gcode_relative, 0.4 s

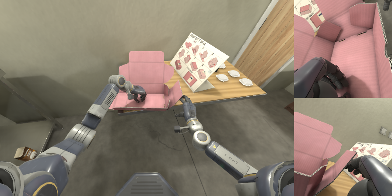R 509 -189 830, 71 25 -66, 70 -18 69, 96, tips 15 -12 123, 21 105 124, 4 107 125, -12 107 121, -28 101 104. L 590 46 788, 1 0 -100, -48 88 0, 13, tips 15 -34 122, 21 -60 124, 4 -64 124, -12 -67 122, -27 -69 109. Base. Head 0 49. Camera 108 0 1365, 66 0 -75, 0 -100 0

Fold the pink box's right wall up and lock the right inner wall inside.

T1 G91 G1 X8.0 Y51.8 Z23.6 A9.2 B8.4 C0.4 S96.0
T1 M100 (index) 0.4 1.1 -0.5
T2 G91 G1 X0.0 Y0.0 Z0.0 A0.0 B0.0 C0.0 S22.6
T2 M100 (thumb) 0.0 1.2 0.1
T2 M100 (index) -0.1 -0.9 0.1
